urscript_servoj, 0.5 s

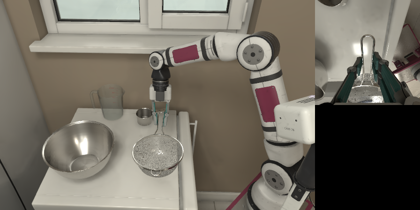R joints 9 24 22 93 5 73 -124, 793 112 133, -21 19 -96, -72 -70 2, 25. Torso joints 298. Camera 235 644 791, 59 -54 -60, -68 -73 0
servoj([0.1560, 0.4270, 0.3801, 1.6303, 0.0797, 1.2793, -2.1613])
rq_move(203)
set_torso([0.298])

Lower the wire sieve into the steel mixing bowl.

servoj([0.0246, 0.3433, 0.3431, 1.4485, 0.0318, 1.4848, -1.7486])
rq_move(255)
